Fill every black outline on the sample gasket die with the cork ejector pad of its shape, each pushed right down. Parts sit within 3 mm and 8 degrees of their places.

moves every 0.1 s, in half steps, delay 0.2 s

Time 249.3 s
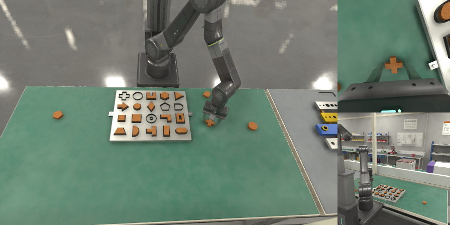C553 R570712391500600500407500536063e544580441

hold
R498498501500500500460
R496498502500500500490
R496500502500500500490
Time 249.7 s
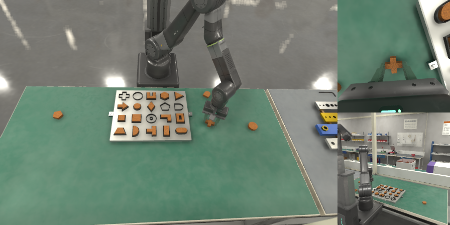C553 R570712391500600500407500536047e544580441

R498500501499500498490
hold
R498498501500500500500
hold
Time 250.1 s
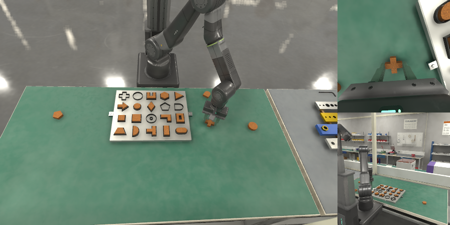C553 R570712391500600500407500536047e544580441

hold
hold
R497488503
R493474503
R474456510500498500500
